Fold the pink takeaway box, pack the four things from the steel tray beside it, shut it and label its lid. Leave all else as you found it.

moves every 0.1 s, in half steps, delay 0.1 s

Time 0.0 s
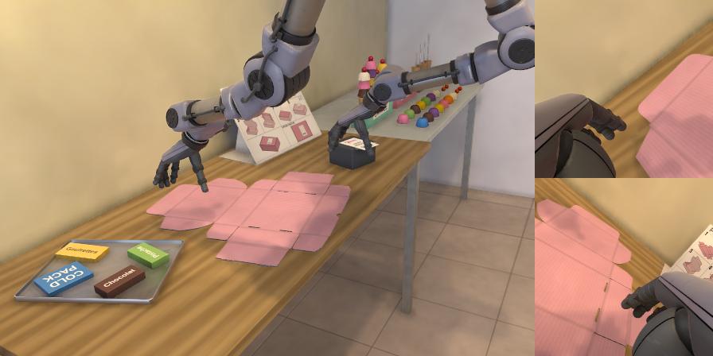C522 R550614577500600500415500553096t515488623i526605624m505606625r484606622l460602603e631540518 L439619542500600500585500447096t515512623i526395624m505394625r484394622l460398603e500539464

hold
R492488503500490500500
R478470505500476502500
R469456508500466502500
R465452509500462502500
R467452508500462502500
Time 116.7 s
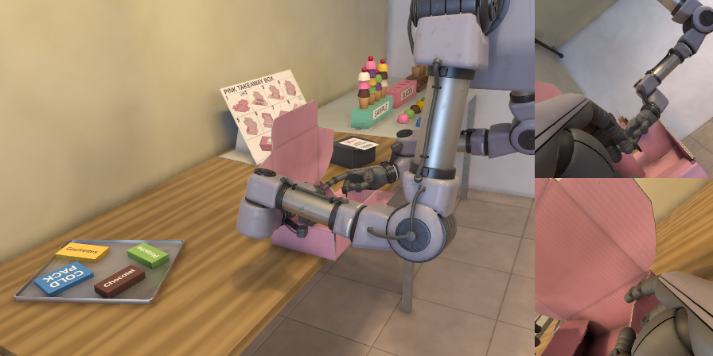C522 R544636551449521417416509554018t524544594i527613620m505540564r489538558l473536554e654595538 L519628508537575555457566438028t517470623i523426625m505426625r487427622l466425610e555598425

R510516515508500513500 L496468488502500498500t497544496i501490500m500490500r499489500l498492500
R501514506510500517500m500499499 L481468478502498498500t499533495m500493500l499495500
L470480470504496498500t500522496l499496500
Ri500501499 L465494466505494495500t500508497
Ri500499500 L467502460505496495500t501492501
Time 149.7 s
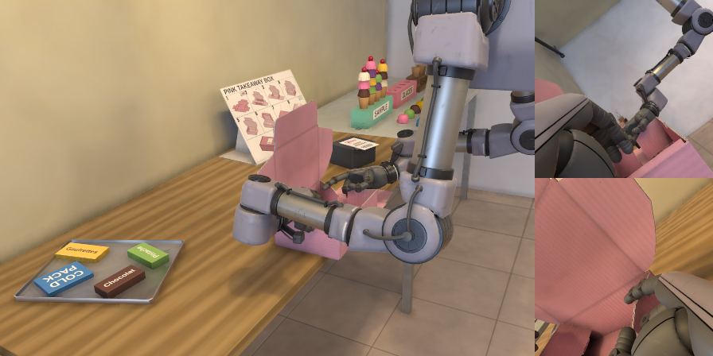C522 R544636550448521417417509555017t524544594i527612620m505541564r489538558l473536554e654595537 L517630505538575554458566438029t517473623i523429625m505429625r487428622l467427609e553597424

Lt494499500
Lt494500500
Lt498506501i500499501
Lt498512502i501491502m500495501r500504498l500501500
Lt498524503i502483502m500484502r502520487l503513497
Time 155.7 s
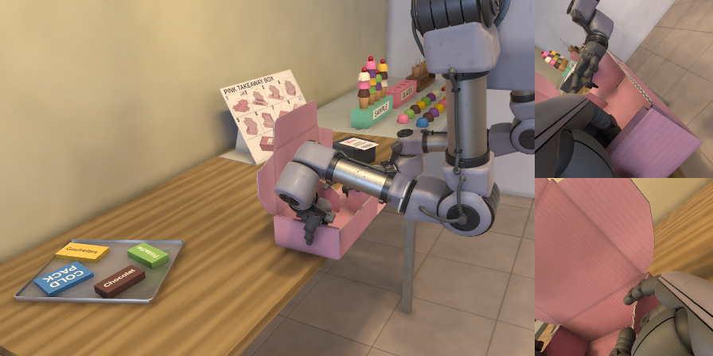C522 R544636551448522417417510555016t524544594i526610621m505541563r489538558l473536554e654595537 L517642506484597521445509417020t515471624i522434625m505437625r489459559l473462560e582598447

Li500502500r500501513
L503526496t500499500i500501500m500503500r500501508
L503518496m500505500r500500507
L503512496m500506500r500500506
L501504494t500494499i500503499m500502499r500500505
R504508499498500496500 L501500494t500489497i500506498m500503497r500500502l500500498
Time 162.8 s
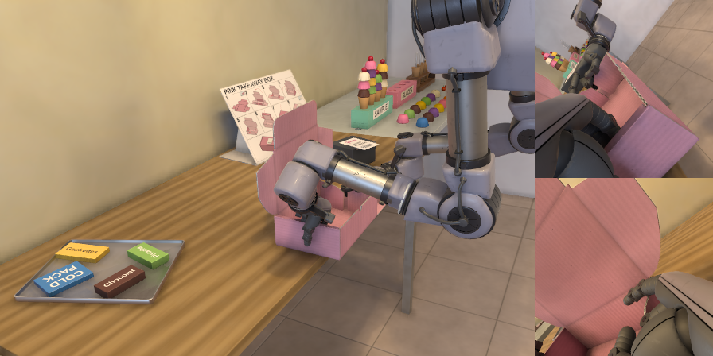C522 R543636551446521418416499555016t524544594i526610621m505540564r489538558l473536554e654595538 L516641505484596522445509417028t515475625i522432625m505432625r489461566l473462559e582598445

L506532497
L506534497
hold
Lr500499508
L505532495r500499509
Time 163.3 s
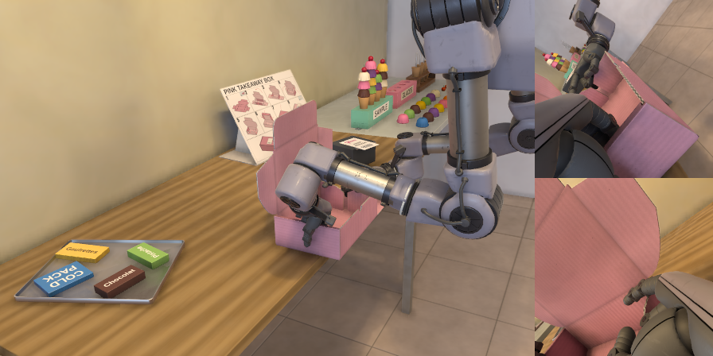C522 R543636551446521418416499555016t524544594i526610621m505540564r489538558l473536554e654595538 L516642505482596523445510417028t515475625i522432625m505432625r489460564l473462559e583598445

hold
R504496501
R507482509 Lr500499510
R515468520
R522458533
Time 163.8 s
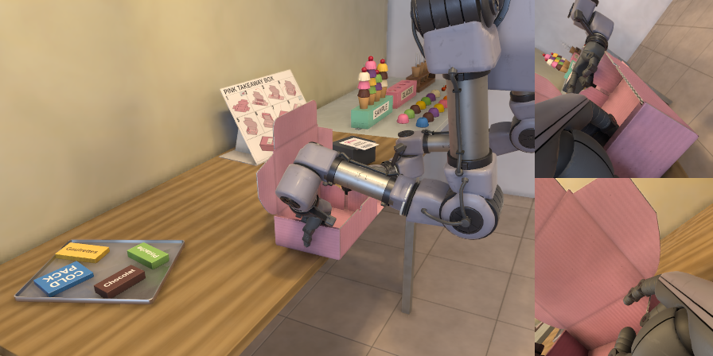C522 R544634552446521419416499555016t524544594i526610621m505540564r489538558l473536554e655595539 L516642505482596523445510417028t515475625i522432625m505432625r489460564l473462559e583598445

R534458544
R549472554 Lr500500510
R564488560500500500500 L506526497r500500511
R564498556504498499500 L506506497
R560502547510496499500 L506482497491500491500
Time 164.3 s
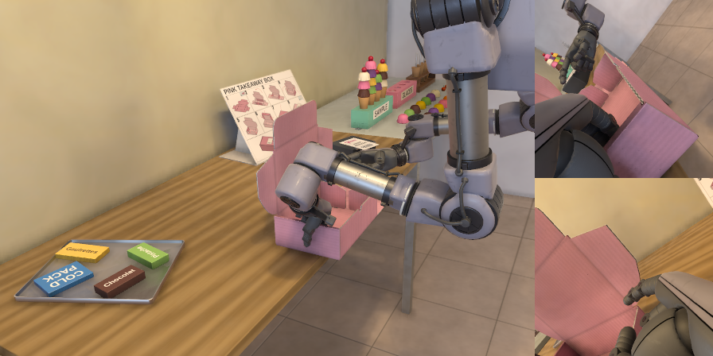C522 R555627565446522419416499555016t524545594i526610621m505540564r489538558l473536554e667587555 L516642505482596523445509417028t515475625i522432625m505432625r489461566l473462559e583598445

R552504528520492495500 L500460500488498483500r500499508
R546510516528488494500 L492442503483496478500r500500502
R537512507531486494500 L484434504478496473500r500500494
R535514504533486494500 L484442502478496473500r500500492
R536514501533486492500 L492466501r500499493
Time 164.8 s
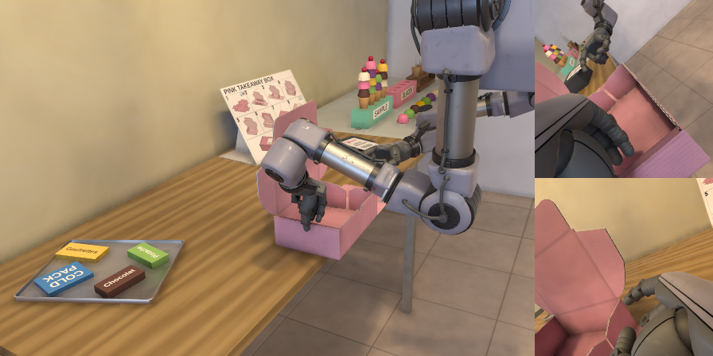C522 R567629571455541421412492546016t524544594i526610621m505540564r489538558l473536554e676576568 L516630504498599510448507415028t515475625i522432625m505432625r489460571l473462559e575599451

R538514501533486492500 L498490500495498493500
R538514501533486492500
R536514501533486494500 L500502500500500500500
R532512500533486494500
R534514500533486492500
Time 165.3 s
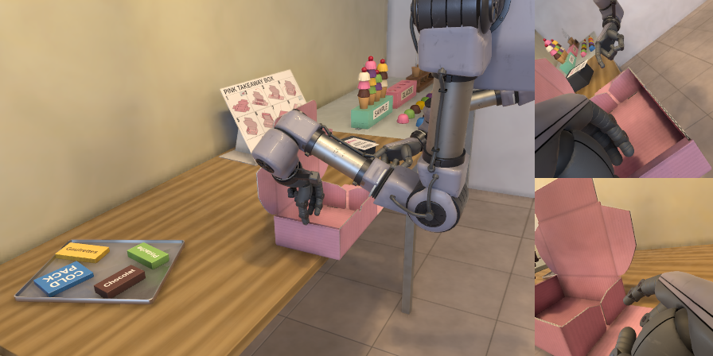C522 R577634572467566432406486531016t524544594i526610621m505540564r489538558l473536554e682568572 L515627504503600506450507414028t515475625i522432625m505432625r489460566l473462559e570599454

R536516499535486491500
R538516499535486493500
R536514499533486494500
R536514499533486492500
R536514499533486492500
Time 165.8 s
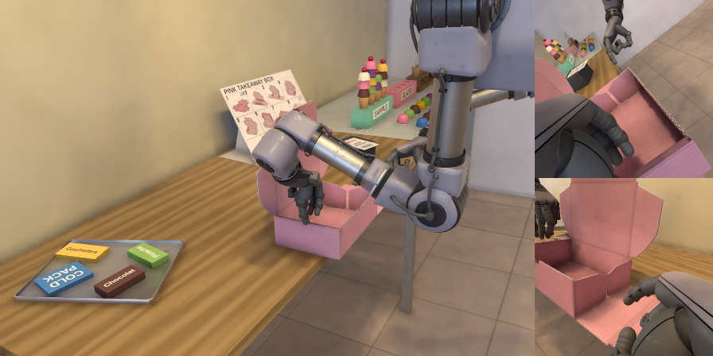C522 R587638573480585452402485515016t524544594i526610621m505540564r489538558l473536554e688562571 L515627504503600506450507414028t515475625i522432625m505432625r489460566l473462559e570599454

R532514498529488494500
R518508500518492496500
hold
hold
R500502500
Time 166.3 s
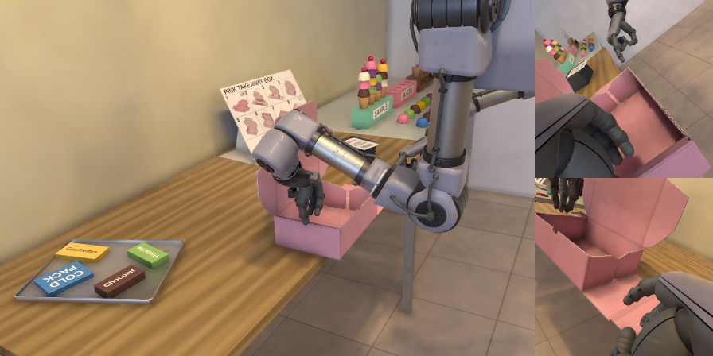C522 R593640573486593466401487505016t524544594i526610621m505540564r489538558l473536554e691560568 L515627504503600506450507414028t515475625i522432625m505432625r489460566l473462559e570599454

hold
hold
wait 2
R498498502 L498500502
hold
hold
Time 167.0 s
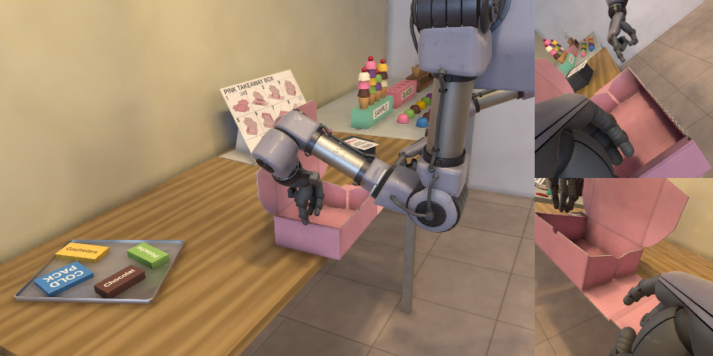C522 R593640574486593466401487505016t524544594i526610621m505540564r489538558l473536554e691560568 L515627504503600506450507414028t515475625i522432625m505432625r489460566l473462559e570599454

hold
hold
Lt500502500i500497501m500498500
Lt500511502i501486503m500491502r500502508l500501502
Lt500524501i502475502m500478502r500495532l501502519
Lt500531499i503473500m500471502r498464553l498485542
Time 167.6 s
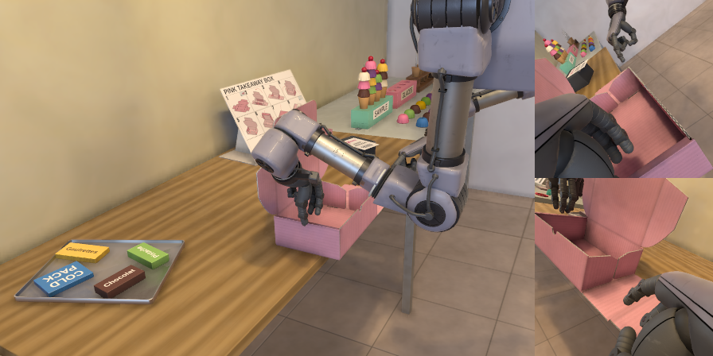C522 R592640574486593466401487505016t524545594i526610621m505540564r489538558l473536554e691560568 L515627504503600506450507414041t515481626i523423627m505427626r489461571l473463561e570599454

Lt500527497i502477497m500477500r495436545l490450544
Lm500482498r495441522l487437524
Li501494498r498472503l491455503
Lr499488498l495479494
Ll498492496
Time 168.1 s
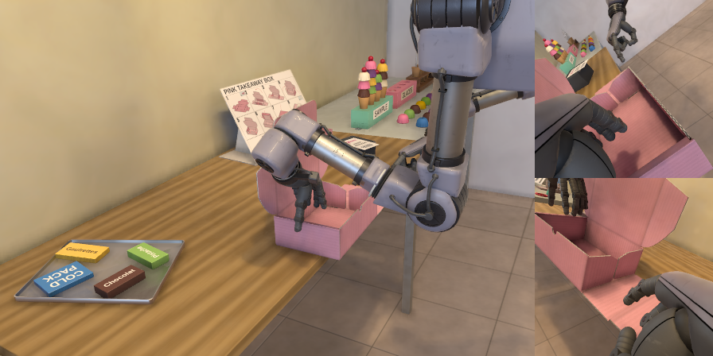C522 R592640574486593466401487505016t524544594i526610621m505540564r489538558l473536554e691560568 L515627504503600506450507414096t515512623i526397625m505395626r484399623l462404606e570599454

hold
hold
hold
hold
hold
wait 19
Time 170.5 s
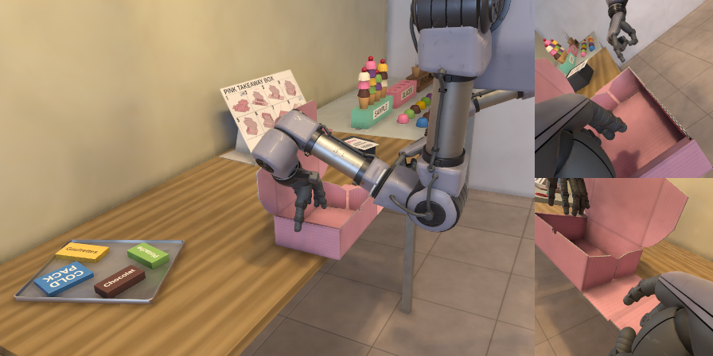C522 R592640574486593466401487505016t524544594i526610621m505540564r489538558l473536554e691560568 L515627504503600506450507414096t515512623i526396625m505394625r484394622l460399604e570599454

L494538497498500500500
L487576496496502502500
L489586493494502503500
L491576495495502505500
L496558499495500505500
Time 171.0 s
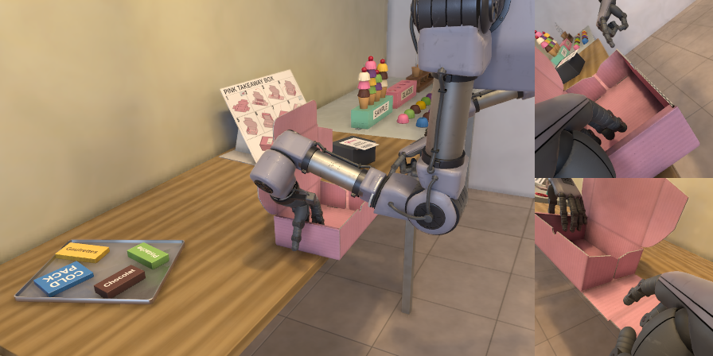C522 R592640574486593466401487505016t524545594i526610621m505540564r489538558l473536554e691560568 L513643503502600503449503414096t515512623i526396625m505394625r484393622l460399604e569599452

L498546500495500505500
L500538502494500503500
L502534502496500502500
L500524498
hold
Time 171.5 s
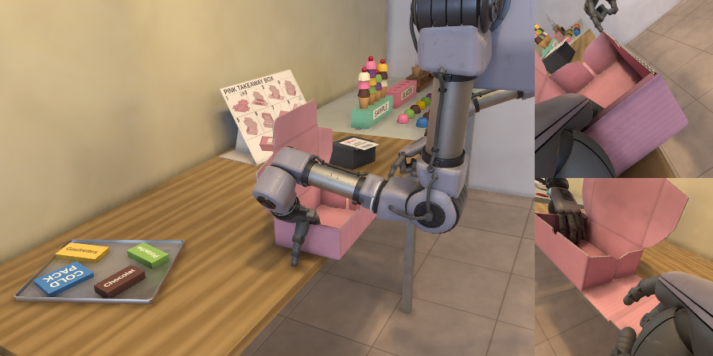C522 R592640573486593466401487505016t524544594i526610621m505540564r489538558l473536554e691560568 L513650504500600501448501415096t515512623i526396625m505394623r484393622l460399604e570599453

L502520500492498503500
Li500498499m500501503
hold
Rt500503502i500496502 Lm500500504
Rt506506505i501508497 Lm500500504
Ri501509496 Li500497499
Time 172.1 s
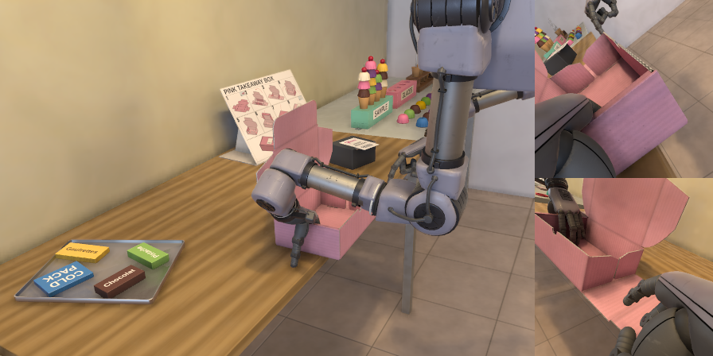C522 R592640573486593466401487505014t524546595i526608622m505540564r489538558l473536554e691560568 L512650503501600503448503415096t515512623i526396625m505394624r484393622l460399604e569599451

Rt506506504i501509496
Rt505508500i501509495 Lm500500503
Rt503509499i501509495 Li500499500
Rt502510497i501509495
Rt501511496i501508494
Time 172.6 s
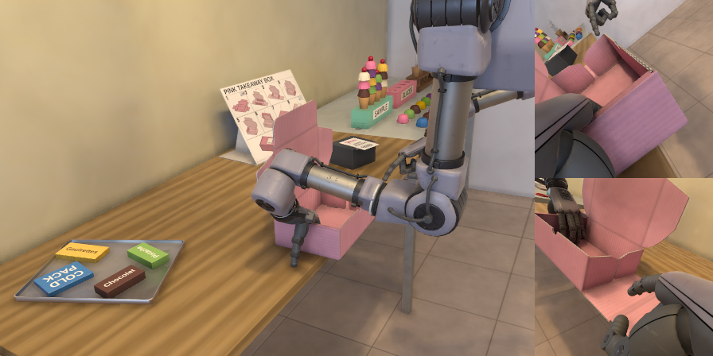C522 R592640573486593466401487505011t532557599i528625614m505540564r489538558l473536554e691560568 L512650503501600504448503415096t515512623i526394624m505394625r484393622l460399604e569599451

Rt500510496i501506495
Rt500510496i501505496
Rt500510495i501507494
Rt500510495i501506495
hold
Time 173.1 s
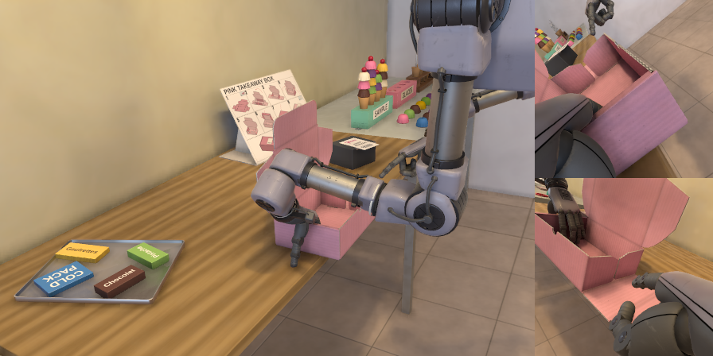C522 R592640573486593466401487505000t533573593i529635606m505540564r489538558l473536554e691560568 L512650503501600504448504415096t515512623i526394624m505394625r484393622l460399604e569599451

Rt500504499i500503497
Ri500503497
R502498504t500501501i500503497
R505498505i500503497
Ri500503497
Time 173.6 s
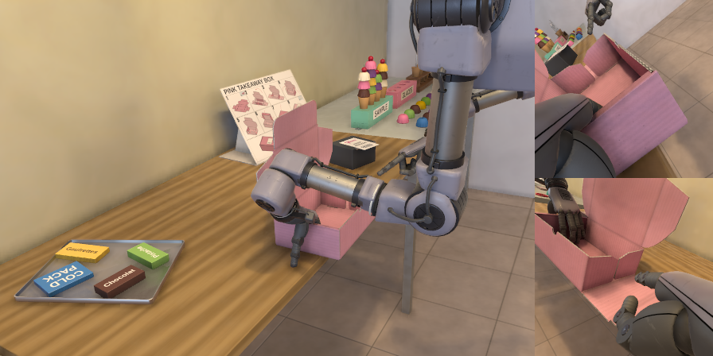C522 R592640573486593466401487505000t533578591i530641600m505540564r489538558l473536554e691560568 L512650503501600504448503415096t515512623i526394624m505393625r484393622l460399604e569599451

Rt500500501
hold
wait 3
R520514495514498498500
R537530487526494495500
R548540480533492494500 Lm500499502
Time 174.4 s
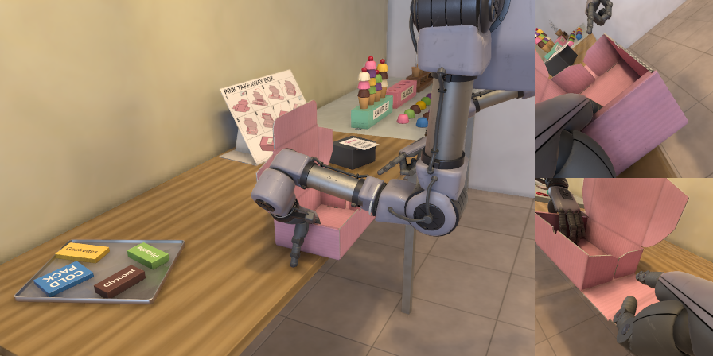C522 R593641574487594469401487504000t533578592i530642599m505540564r489538558l473536554e692560567 L512650504501600504447504415096t515512623i526394624m505394625r484393622l460399604e569599451

R546540482533490492500
R540540481533490492500
R529544478531494492500
R513546476521506493500
R499546476509516493500
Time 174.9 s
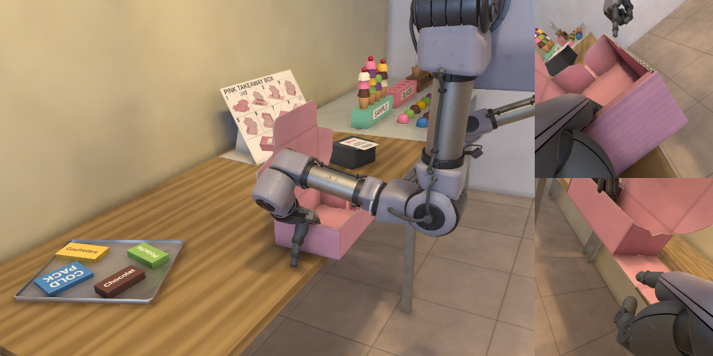C522 R604652569494600496400494494000t533578592i530642599m505540564r489538558l473536554e694566542 L512650503501600504448503415096t515512623i526394624m505394625r484393622l460399604e569599451

R487548476501522492500
R483548474499524492500
R486530484
R495512495500506498500
Lm500500502
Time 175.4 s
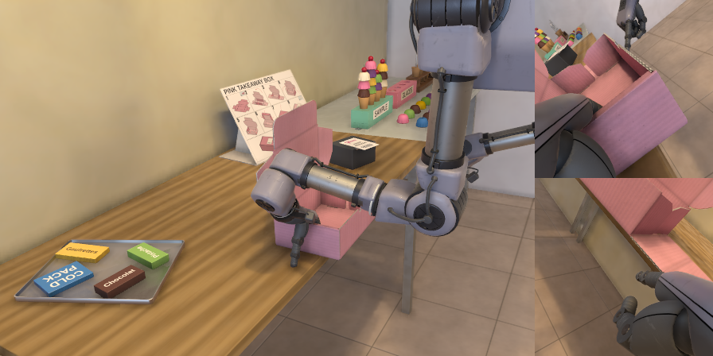C522 R601664562499600500400499510000t533578592i530642599m505540564r489538558l473536554e682577519 L512650503501600503448503415096t515512623i526394624m505392625r484393622l460399604e569599451

hold
hold
R502498504
hold
R497498506 Lm500500501
R484500514
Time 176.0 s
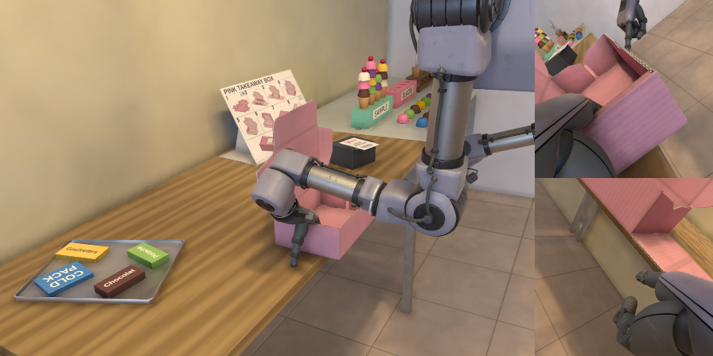C522 R601664562500600500401500510000t533578592i530642599m505540564r489538558l473536554e682577518 L512650503501600504448503415096t515512623i526394624m505393625r484393622l460399604e569599451

R471500522
R467498524 Lm500500502
R467498524
R469500524 Lm500500503
R473500522
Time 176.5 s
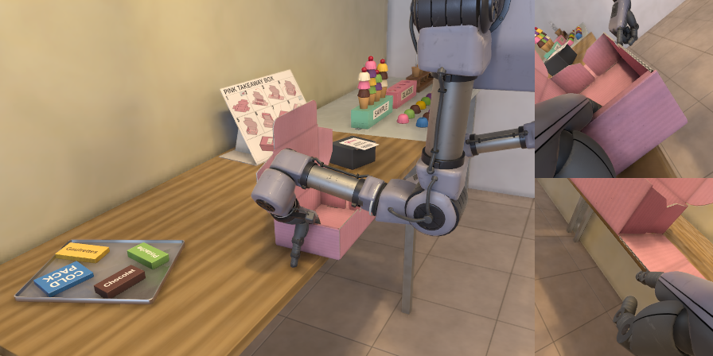C522 R593664567500600500401500510000t533578592i530642599m505540564r489538558l473536554e677582521 L512650503501600503448503415096t515512623i526394624m505393624r484393622l460399604e569599451

Ri500503496
R495488509502498500500i500503496
R498470512502494500500i500503496
R496456519500486500500
R495450523500478500500
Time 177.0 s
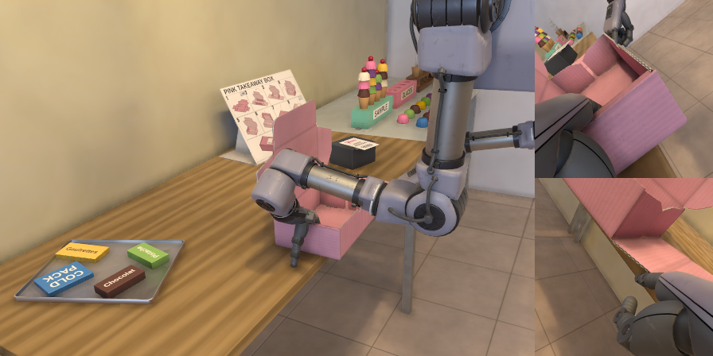C522 R591661569500600500400500507000t533578592i530640601m505540564r489538558l473536554e675584523 L512650503501600503448503415096t515512623i526394624m505393625r484393622l460399604e569599451

R491450521500472500500i500504496
R486452514498472500500
R477454509498472500500
R470456504500472500500
R466462498500472500500 Lm500500502
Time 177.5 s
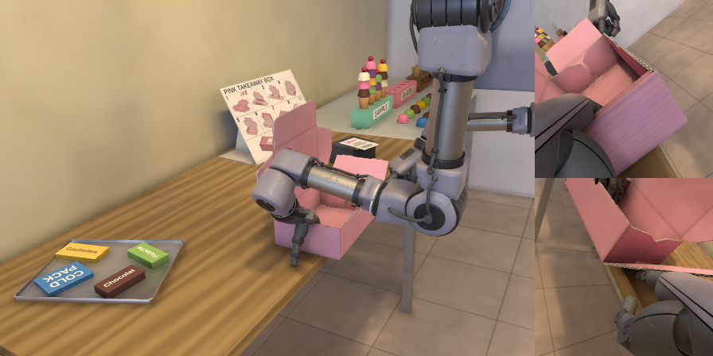C522 R587649572500600500402500483000t533578592i530642599m505540564r489538558l473536554e678583537 L512650503501600504448503415096t515512623i526394624m505394625r484393622l460399604e569599451

R464468490498474500500i500502498
R462474485498476500500
R460480475498476500500
R469488476500482502500
R481496480498490502500i501505494
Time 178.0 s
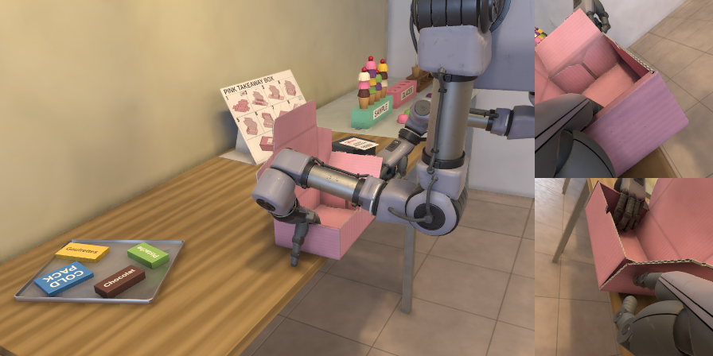C522 R578642570500600500408500462000t533578592i529634607m505540564r489538558l473536554e668589538 L513650504501600504448503415096t515512623i526394624m505396625r484393622l460399604e569599451

R497506494i501508491 Lm500496502
R513516521496498502500 Lm500495502
R522524542497494506500 Lm500495502
R524530561497486508500 Lm500497502
R517534566495480511500
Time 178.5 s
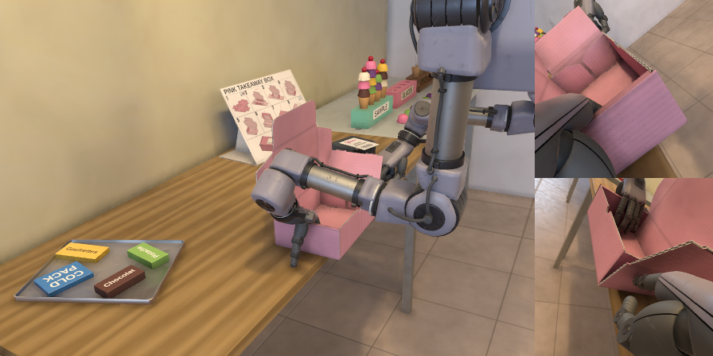C522 R579645574496600498409496458000t533578592i529637604m505540564r489538558l473536554e670587546 L512650503501600503448503415096t515512623i526394624m505393625r484393622l460399604e569599451

R507538570494478513500 Lm500498502
R503530556494482513500
R502516532
R503504510
hold
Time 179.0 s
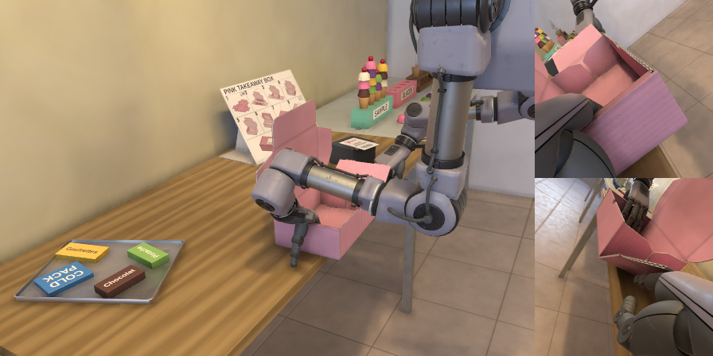C522 R580652586488599492417486446000t533578592i530638603m505540564r489538558l473536554e669582565 L512650503501600504448503415096t515512623i526394624m505393626r484393622l460399604e569599451

Lm500498501
hold
hold
R499492508491492509500t495472524i497470519m500501528r501499527l501497521
R494484515482484516500t485442532i494444523m500536560r499530560l498515547 Lm500499502
R491478521479482521500t484442527i495455517m500540555r497544558l491546551 Lm500500502
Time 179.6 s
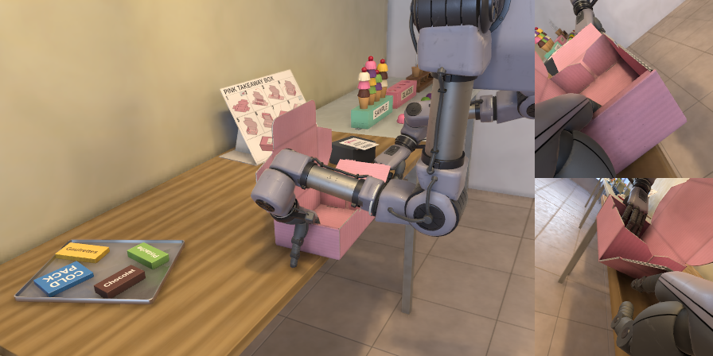C522 R579651586485598488419480444000t531566606i528622616m505538580r489534573l474532566e669582566 L512650503501600503448503415096t515512623i526394624m505392625r484393622l460399604e569599451

R488476520479482523500t487462510i497473504 Ll500498499
R488478518479482523500t493482501i499490499m500516505l495527509 Ll500499499
R488480520479482521500t497492500m500505501r499507501l498509500
R488480518477482521500
R488480518479484521500r500501500
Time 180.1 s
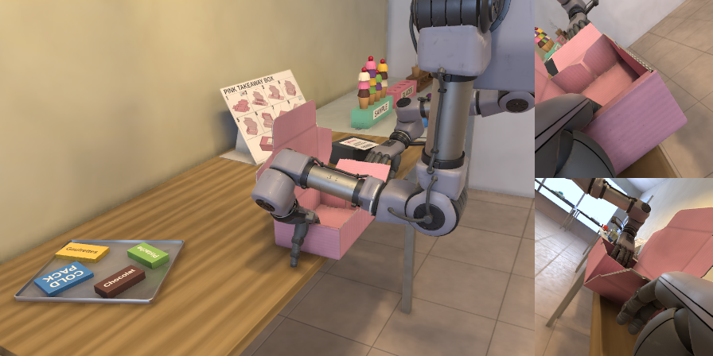C522 R575645589470589466435455438051t515514624i524581625m505580625r486580622l465579609e662580577 L512650503501600503448503415096t515512623i526394624m505393625r484393622l460398603e569599451

R488480518479484523500
R490480517479482521500l500501500 Lm500500502
R488480518479482521500
R488482516480482521500
R493490511488488514500
